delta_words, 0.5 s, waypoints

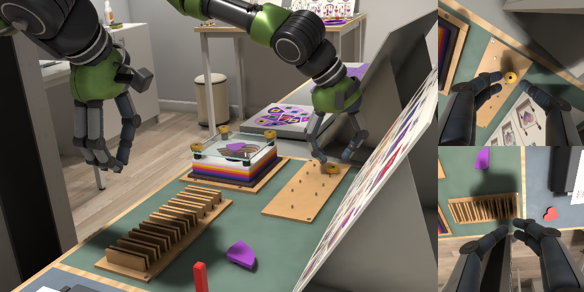R -163 243 619, 0 100 0, -49 0 -87, 7, tips 0 -13 145, 12 11 146, -12 11 146. L 191 369 871, -4 100 1, 100 4 -8, 28, tips 0 23 145, 12 -22 146, -12 -22 146. Base. Camera 414, -3 36 93, 100 8 0

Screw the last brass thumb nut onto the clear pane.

R right 0 open 1t500500500i500499500m500499500 L left 1 down 23 tipnear 1 close 1t500500500i500501501m500501500 B500500500
